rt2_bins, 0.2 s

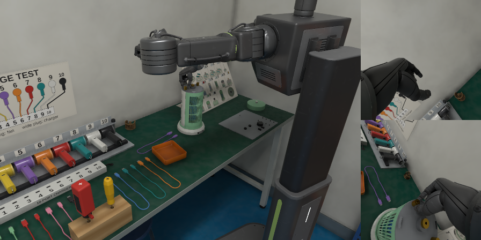R 538 149 1058, -1 0 -100, 74 67 -1, 2, tips 10 28 105, 14 49 106, 6 38 63, -9 34 57, -18 34 50. L 487 386 1229, 42 4 -91, -90 -8 -42, 23, tips 13 -15 104, 13 -64 105, 6 -37 62, -8 -33 55, -18 -33 50. Base. Camera -588 836 1582, 76 -45 -48, -50 -87 2

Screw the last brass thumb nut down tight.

0 128 128 128 128 128 128 246 127 121 129 126 134 129 128 128 128 128 128 128 128 128 128 128 128 128 128 128 128 181 128 128 128 128 128 128 128 128 128 128 128 128 128 128 128 128 128 128
